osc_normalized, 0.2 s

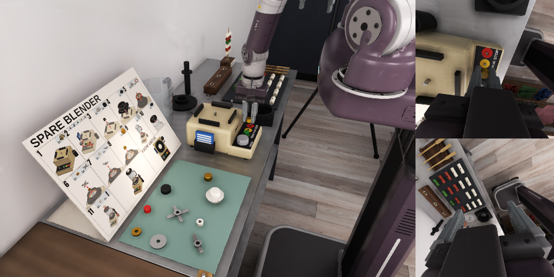R 208 -476 370, 0 -1 -100, -97 25 0, 94. L 335 -69 96, 0 1 -100, -100 0 0, 17. Base. Camera 156 784 632, 29 -76 -58, -93 -35 -1

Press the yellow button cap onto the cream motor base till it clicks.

[0.000, 0.000, 0.000, 0.000, 0.000, 0.000, -1.00, -0.001, -0.002, -0.005, 0.000, 0.000, 0.000, 1.00, 0.000, 0.000, 0.000]
